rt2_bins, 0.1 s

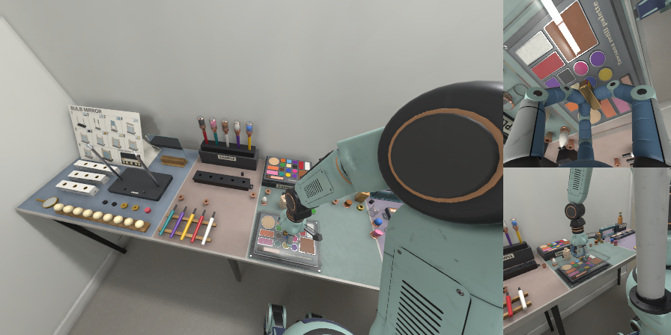R 313 130 57, 0 -1 -100, -48 88 0, 9, tips 0 -12 130, 18 8 132, -6 -1 131. Base. Camera 49 225 713, 65 12 -75, 18 -98 0

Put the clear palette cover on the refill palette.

0 128 128 128 128 128 128 255 128 128 128 128 128 128 128 128 128 128 128 128
